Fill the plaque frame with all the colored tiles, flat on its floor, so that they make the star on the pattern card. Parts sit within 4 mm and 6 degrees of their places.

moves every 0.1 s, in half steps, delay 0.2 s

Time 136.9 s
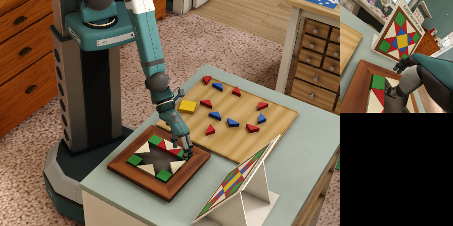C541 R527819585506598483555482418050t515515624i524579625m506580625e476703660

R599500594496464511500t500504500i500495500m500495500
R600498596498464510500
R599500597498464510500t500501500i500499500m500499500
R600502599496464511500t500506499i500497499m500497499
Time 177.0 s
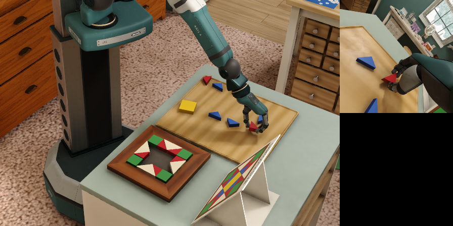C541 R586824618498600492587498450025t515527624i524568625m506567625e503715674

R393494445495510504500
R389498440494510505500
R386500440494512505500t500504499i499497499m500499499
R385500442495514504500
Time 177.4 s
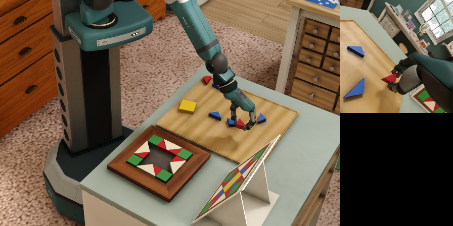C541 R568819609496599489583497445025t515527624i524568625m506566625e494707670

R385500442495514504500i499497500
R386500440494514505500
R385500439494514505500
R385500439494514505500t500503500
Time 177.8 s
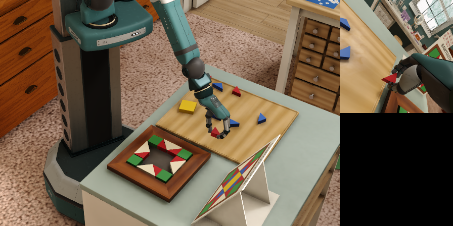C541 R542819596492599485577497436025t515527624i524568625m506566625e484703666

R383502440495514507500t500504500
R386502440495514507500
R393508445495512507500
R404516451495510507500
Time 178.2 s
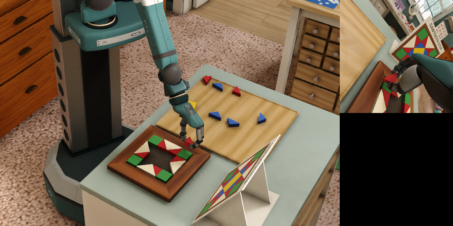C541 R522819585487598483571497430025t515527624i524567626m506566625e475702661

R429520464497506505500t501505499i500496499m500498500
R455518476498504504500t501504499m500499500
R477510489
R490502495498500501500
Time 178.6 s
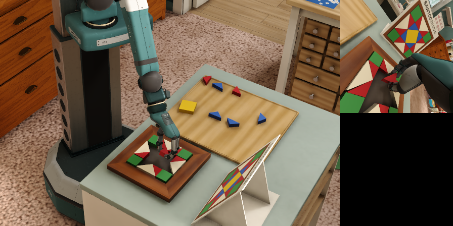C541 R505823576482597481567498426024t515527624i524567625m506566625e470704656

Rt500503500i499497500
hold
R498502501t500502500
R498510501i499498499
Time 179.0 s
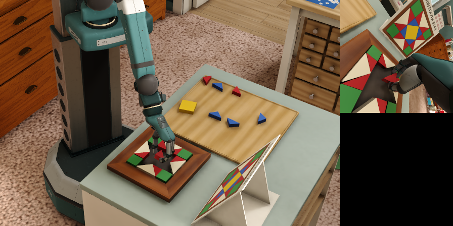C541 R504823575482596481567498426024t515527624i524567626m506566625e469704656

R498518501500502500500t501502499
R500524500t501501499
R500526500i500499500m500501500
R500522500500500500500t500501500m500501500
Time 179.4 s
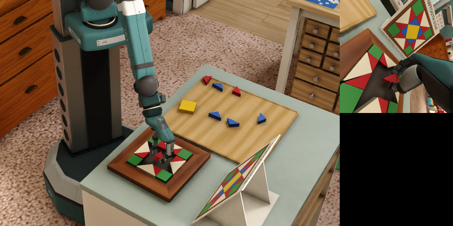C541 R503826576482596481566498425025t515527624i524567625m506566625e470706655

R500518500t500498500i500502500m500503500
R500510500t500495501i500504500m500504500
Rt500494500i500506500m500506500
Rt500496500m500506500
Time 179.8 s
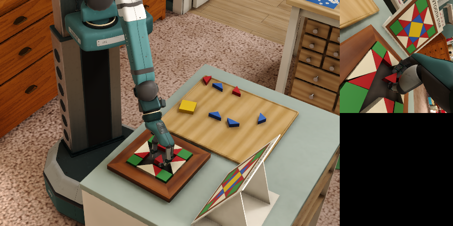C541 R503830575482597481566498425029t515525624i524569626m506568625e471708653

Ri500502500m500502501
Ri500499500
R500498500t500501500
R500486500m500499500
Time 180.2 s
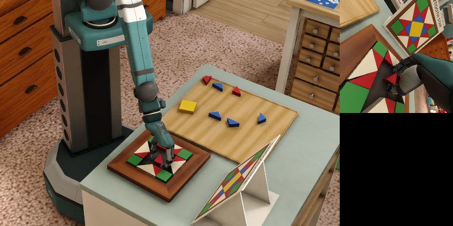C541 R503830575482597481566498425037t515521624i524573626m506573626e471708653

R500474500500502497500t500495500i500506500m500505500
R499466498499512490500t500487500i500513500m500513500
R499470496498522480500
R498482491499532469500
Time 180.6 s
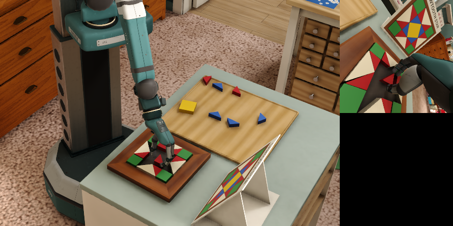C541 R503826575484597481564496423045t515517624i524577626m506577626e470706655

R499494490500536463500
R499500493501532467500
R499500496500524476500
R497502497498512486500
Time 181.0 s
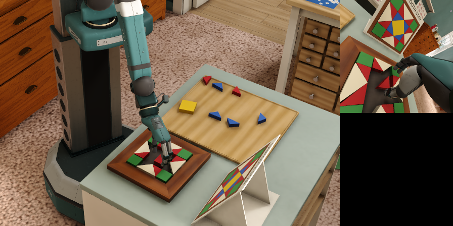C541 R504823574502599483542484411061t515509624i524585626m506585626e468705655

R499502498
R500500500500500500500
hold
hold
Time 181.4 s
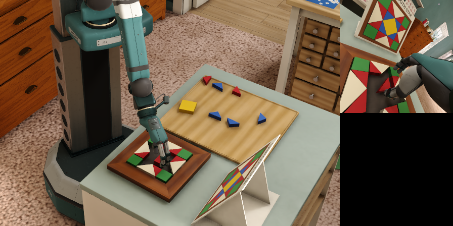C541 R504824573507598482536481409061t515509624i524585626m506585626e468705655

R499510498
R499520498
R497524500
R500520500
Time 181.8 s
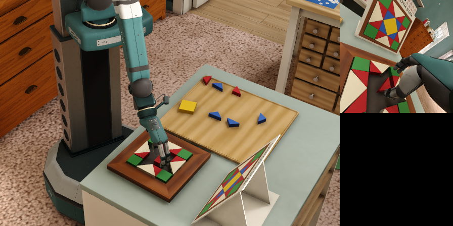C541 R504825573507598482536481409061t515509624i524585626m506585626e468706654

R509512495
R519504488500498500500
R525500483
R525500480500498500500
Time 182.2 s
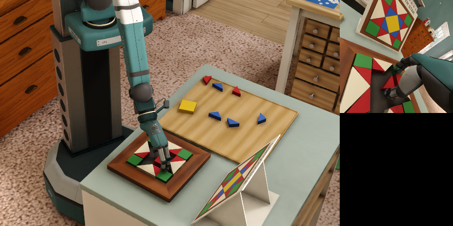C541 R506828572507598482537481409061t515509624i524585626m506585626e470709652

R521500476
R517500471
R513500470
R510500472
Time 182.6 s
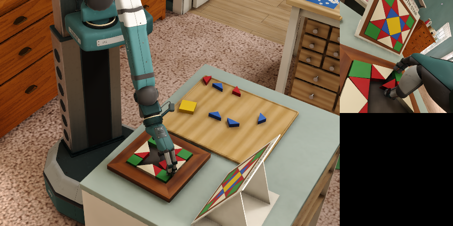C541 R510828567507598483538481409061t515509624i524585626m506585626e471712651

R506498479
R501500486
hold
hold
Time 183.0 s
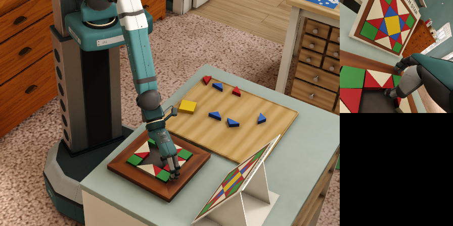C541 R512828563507598483538481409061t515509624i524585626m506585626e472715649

R500498500
hold
hold
hold
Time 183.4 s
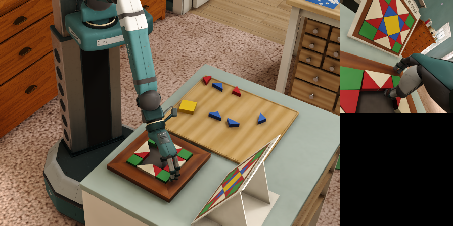C541 R512828563507598483538481409061t515509624i524585626m506585626e472715649

R498486501
R498470507t500507500i500495500m500494500
R511456528502498499500t500502500i499500500m500499500
R529456551503496497500t500506500i499498500m500497499
R547472581506494495500t500504500i500495500m500494500
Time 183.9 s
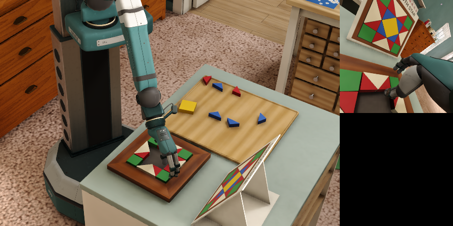C541 R513822566508598483538481409055t515512624i524583626m506582626e471710652

R560490602506492492500i500492500m500495500
R568500611508490491500t500504500i500495500m500495500
R569500612509490492500t500504500i500495500m500496500
R569500612510488494500
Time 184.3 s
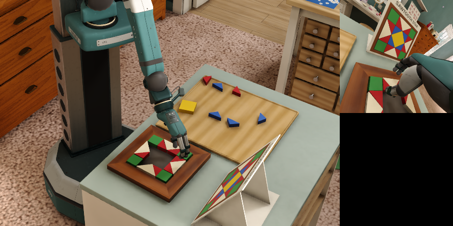C541 R525819586514598488542483411045t515517624i524576626m506577626e475702661

R571500614510488494500
R571500614510488494500t500506499i500496499m500496499
R569500615510486494500t500501500i500500499m500499500
R571500614510486494500
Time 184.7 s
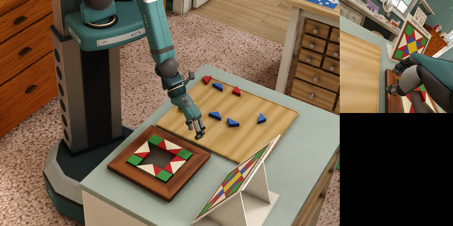C541 R538819609519598496549486414036t515521624i524572625m506573625e481698669

R572502615510484494500i500502500
R572500615510484494500
R572500615510484496500
R570500617510484496500
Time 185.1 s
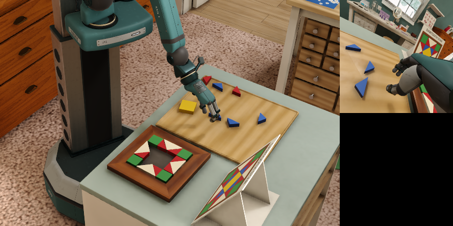C541 R550819630523597503557489418038t515520624i524574625m506573626e487695678

R572500615510484496500
R572500615510484496500
R572502615511484498500
R565514608511486498500
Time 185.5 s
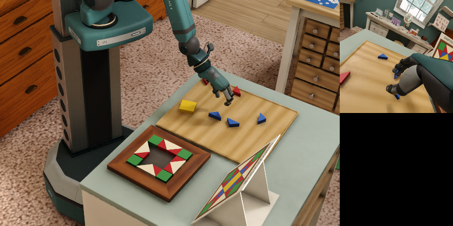C541 R565819656524596514567494426038t515520624i524574625m506573626e493694688

R558524596510488496500
R541528571507492496500
R527524546506496498500
R511514522
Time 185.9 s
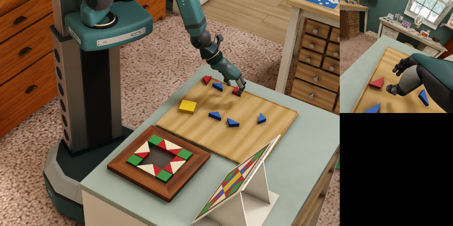C541 R575823672524595521572497430038t515520624i524574625m506573626e500698694

hold
R501500502
hold
R500502500
R500514500
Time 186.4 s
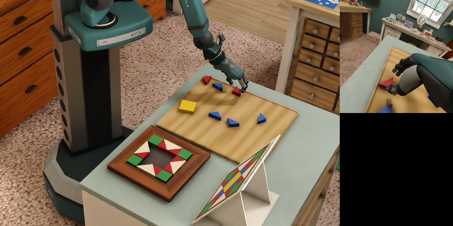C541 R576825674524594522572498431038t515520624i524574625m506573626e502699695

R500528500
R501534502
R500532500t500504500i500496501m500497500
R500520500i500499500m500498499
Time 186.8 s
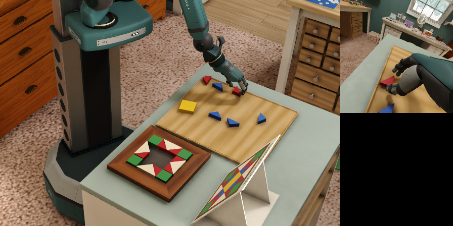C541 R577830675524594522572498431038t515520624i524574625m506573626e505703694

Ri500497500m500497500
Rt500504499m500498499
R500500500498498501500t499500500i500501500m500501500
R501500502494490505500t500504500i500499500m500499500
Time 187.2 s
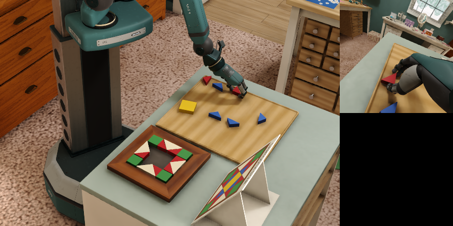C541 R577832675524594522572498431031t515524624i524571625m506570625e506705694

R504498505488480511500t500505499i500497499m500498499
R507498508481470514500
R509498511476462515500t500497500i500499500m501500500
R507498508481470514500t500495501
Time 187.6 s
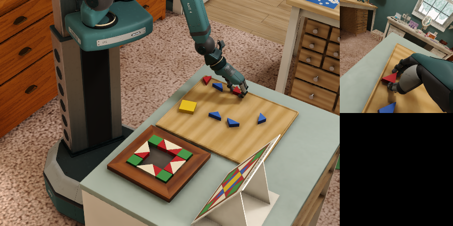C541 R577832675514598515582497443026t515528624i524569625m506569624e506704694

R504498505t500495501m501502502
R500498503498496501500t500498500m500501501
hold
R500500500
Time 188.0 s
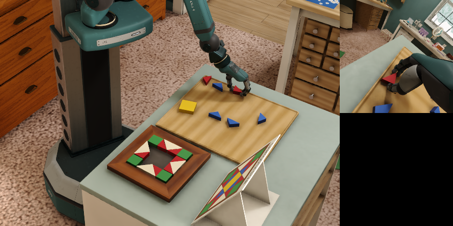C541 R578832676508599510588498452032t515523624i524570625m507570626e506704695

R500500500
hold
R500494500m500499499
R500480500t500504500i500499500m500497499
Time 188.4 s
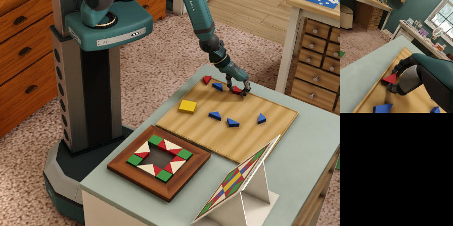C541 R578832676508599510588498452032t515523624i524570625m507570626e506704695

R497462497t500501500m500499500
R489442488502504499500t500503500m500498500
R475436471503512497500t500499500m500501500
R449456441508526493500t500503500i500499500m500498500
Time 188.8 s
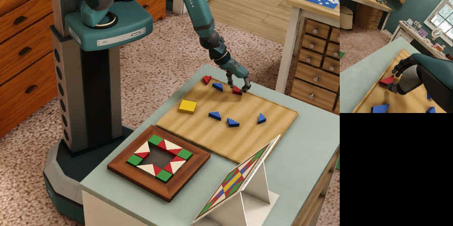C541 R576823675509599510587497450028t515526624i524569625m507568625e502699696

R426482416508538491500t500499500i500501500m499500500
R414498402509542489500t500504500i500499500m500498500
R412500399508544488500t500499500i500501500m499500500
R410502398509546486500t500504500i500498500m500498500
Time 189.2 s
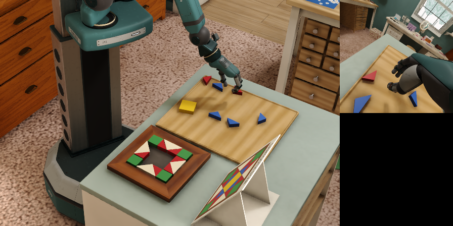C541 R564819661517598513574496432027t515526624i524569625m506568625e493693691

R409502396509546486500t499500500i500500501m500499500
R410502395507546486500t500502500i500499500
R409502396507546486500t500499500i500498500
R406502396505546485500
